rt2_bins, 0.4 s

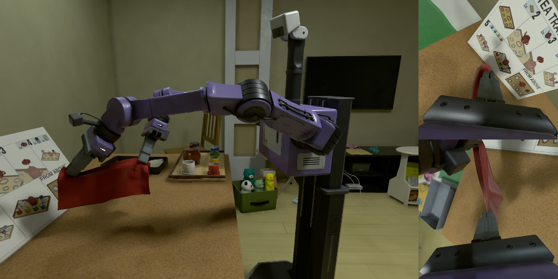R 626 205 192, 35 43 -83, 40 -87 -28, 2. L 797 287 195, 69 4 -72, 40 -86 33, 2. Base. Camera 505 924 410, -12 -97 -22, -99 12 -1

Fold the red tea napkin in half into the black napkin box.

0 129 129 128 129 127 125 248 130 128 128 129 126 127 248 128 128 128
